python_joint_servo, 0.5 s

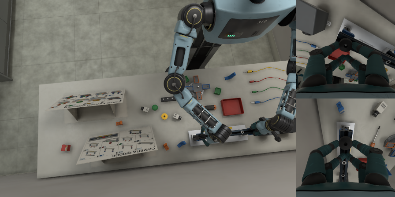R joints 58 21 -73 67 61 -83 -142, 539 -123 212, 0 0 -100, -100 -10 0, 26, tips 19 -21 131, 19 21 131, -19 6 131, -19 -6 131. L joints 39 20 -44 77 39 -96 150, 518 160 212, -1 1 -100, 45 -90 -1, 24, tips 19 20 130, 19 -20 131, -19 -6 130, -19 5 130. Torso joints 931. Base. Camera 565 -458 1315, -23 3 -97, 9 100 1
right.servo_j([1.018, 0.366, -1.271, 1.165, 1.063, -1.445, -2.486])
right.gripper.move(0.026)
right.move_thumb(0.019, -0.021, 0.131)
right.move_index(0.019, 0.021, 0.131)
right.move_middle(-0.019, 0.006, 0.131)
right.move_ring(-0.019, -0.006, 0.131)
left.servo_j([0.683, 0.355, -0.767, 1.338, 0.686, -1.671, 2.621])
left.gripper.move(0.024)
left.move_thumb(0.019, 0.020, 0.130)
left.move_index(0.019, -0.020, 0.131)
left.move_middle(-0.019, -0.006, 0.130)
left.move_ring(-0.019, 0.005, 0.130)
torso.move(0.931)
base.move(0.000, 0.000, 0.000)

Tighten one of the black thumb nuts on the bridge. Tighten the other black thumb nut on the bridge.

right.servo_j([1.000, 0.339, -1.221, 1.122, 1.023, -1.457, -2.120])
right.gripper.move(0.009)
right.move_thumb(0.019, -0.007, 0.125)
right.move_index(0.019, -0.001, 0.122)
right.move_middle(-0.019, -0.016, 0.118)
right.move_ring(-0.019, 0.016, 0.118)
left.servo_j([0.704, 0.406, -0.823, 1.361, 0.744, -1.645, 2.270])
left.gripper.move(0.009)
left.move_thumb(0.019, 0.007, 0.126)
left.move_index(0.019, 0.003, 0.121)
left.move_middle(-0.019, 0.013, 0.119)
left.move_ring(-0.019, -0.015, 0.118)
